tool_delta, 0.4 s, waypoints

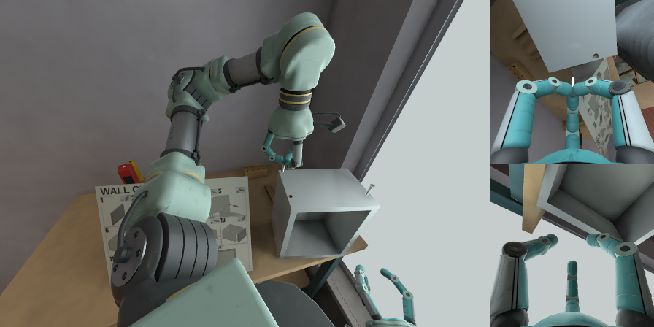R 330 494 176, 14 -5 99, 0 -100 -5, 50, tips 0 -33 147, 28 16 147, -28 16 146. L 100 245 341, 3 100 8, 25 7 -97, 2, tips 0 9 131, 7 -4 131, -9 -4 131. Base. Head 57 36. Camera 1378, 0 59 81, 100 0 0

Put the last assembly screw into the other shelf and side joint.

R500500500500500500501t500500500i500500500m500501500 L503552515492494502498t500496498i495503497m505504496 B500500500 E499500
